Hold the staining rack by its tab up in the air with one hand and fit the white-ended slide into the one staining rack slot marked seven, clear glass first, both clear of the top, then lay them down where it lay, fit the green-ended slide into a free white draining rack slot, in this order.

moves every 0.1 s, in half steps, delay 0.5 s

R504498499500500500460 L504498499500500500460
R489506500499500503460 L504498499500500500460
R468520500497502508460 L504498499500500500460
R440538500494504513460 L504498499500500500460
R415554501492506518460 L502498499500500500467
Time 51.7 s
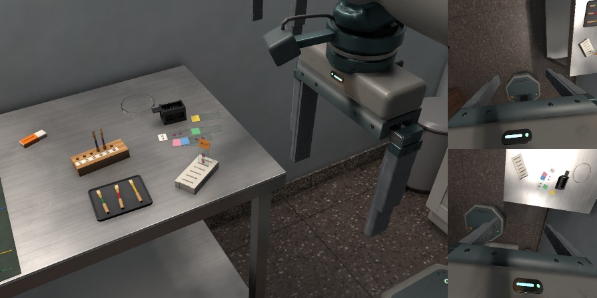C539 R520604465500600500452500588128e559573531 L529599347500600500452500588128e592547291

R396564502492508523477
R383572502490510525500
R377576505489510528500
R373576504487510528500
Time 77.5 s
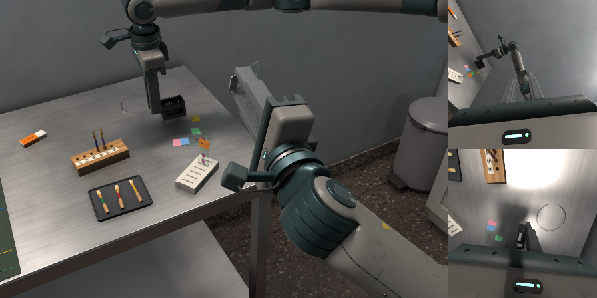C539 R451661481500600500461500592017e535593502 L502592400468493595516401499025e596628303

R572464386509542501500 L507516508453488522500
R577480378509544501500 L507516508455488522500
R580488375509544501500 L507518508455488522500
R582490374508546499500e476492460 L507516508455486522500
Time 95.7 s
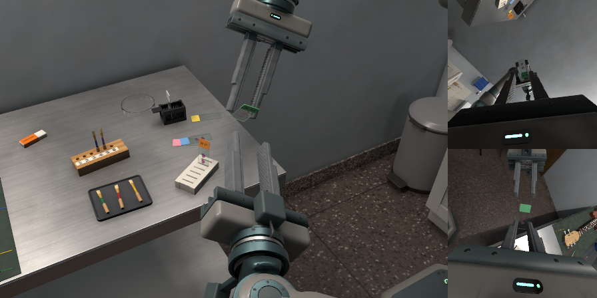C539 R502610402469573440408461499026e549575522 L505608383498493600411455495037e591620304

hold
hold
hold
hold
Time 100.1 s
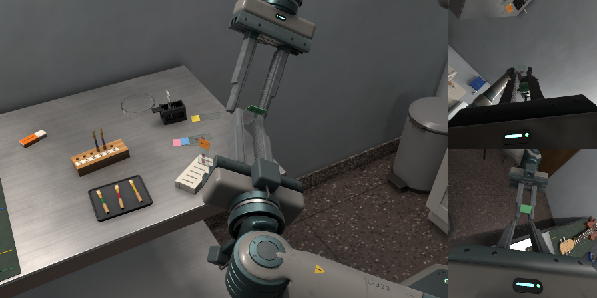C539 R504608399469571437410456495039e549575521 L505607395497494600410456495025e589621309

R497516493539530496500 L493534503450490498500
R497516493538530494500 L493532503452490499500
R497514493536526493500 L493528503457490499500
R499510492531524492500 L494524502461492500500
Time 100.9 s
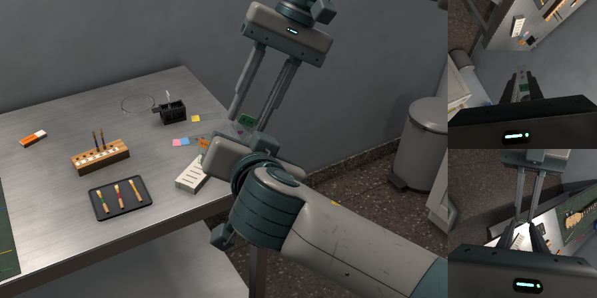C539 R504612398459588476409460506039e532568498 L501617396489538592409459507025e586604301

hold
hold
R504498499500500500497
hold
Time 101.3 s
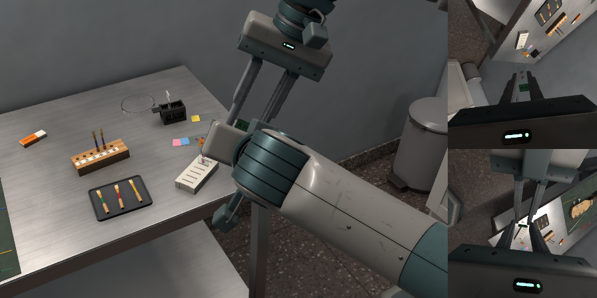C539 R503614397461592493408462511039e527564486 L500620397486554583409461510025e584596301

R504496499500500500497
hold
R502496499500500500497
hold
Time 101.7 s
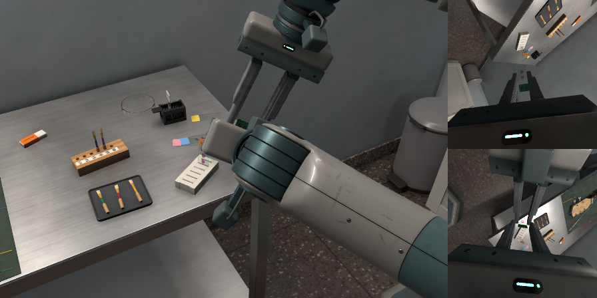C539 R503614397461592494408462511039e526564485 L500620397486555582409461511025e584596301

R503498501500500500497
hold
R504498500500500500497
hold
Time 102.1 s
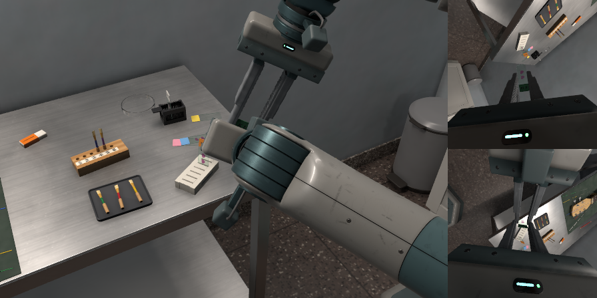C539 R503614397461592494408462511029e526564485 L500620397486555582409461511025e584596301

R504498499
hold
hold
hold
L502498499500500500525
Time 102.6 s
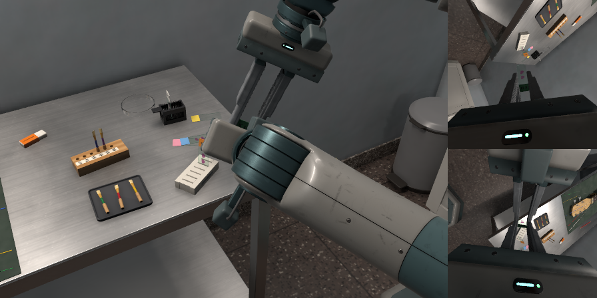C539 R503614398461592494408462511026e526564485 L500620397486555582409461511025e584596301

hold
hold
L504498499
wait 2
L505492492
L508482476
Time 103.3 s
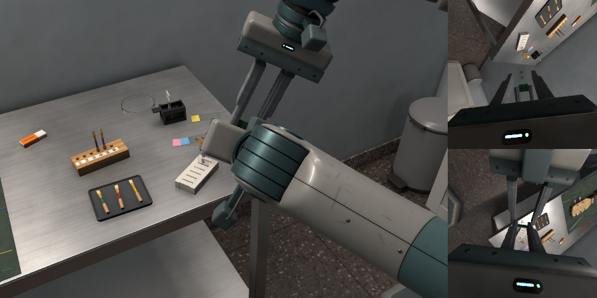C539 R503614398461592494408462511026e526564485 L500620397486555582409461511050e584596302

L512466454
L517454433
R497504508499502498500 L524444418
R486514525497508493500 L529438407e529468435
R469528548494516485500 L533438408
R454542569489524478500 L533442414
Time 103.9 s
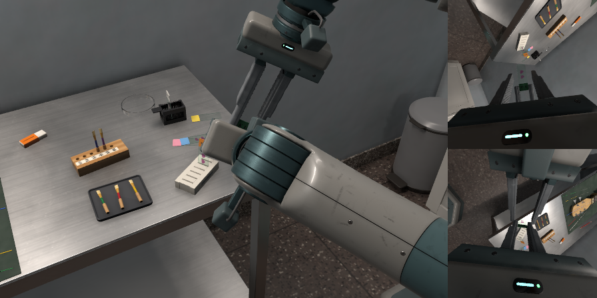C539 R503614398461592494408462511026e526564485 L500619395486555582409461511050e584595301

R441552587487530473500 L530452428
R432558597487534471500 L523462444
R431560599486536469500 L517474461
R431562599486536469500e529528553 Le505496492
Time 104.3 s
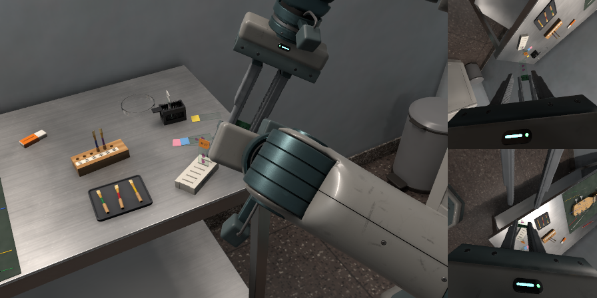C539 R502615399463593494408464513026e527565486 L503611382486555582409461511050e588592292

R434566590487532473500
R443574575489528476500 L505496496
R456582553492520484500
R473586530494514490500
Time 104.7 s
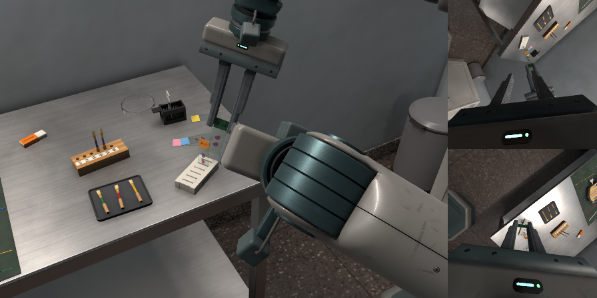C539 R492624412476597493407479530026e531570497 L507604372486555582409461511050e592588283

R484582508
R493570498
R498550494
R499528496
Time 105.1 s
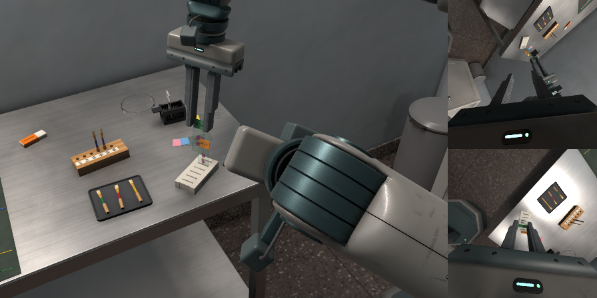C539 R482635426490599489411496546026e535575504 L508603370486555582409461511050e593587281

hold
R502502499
hold
hold
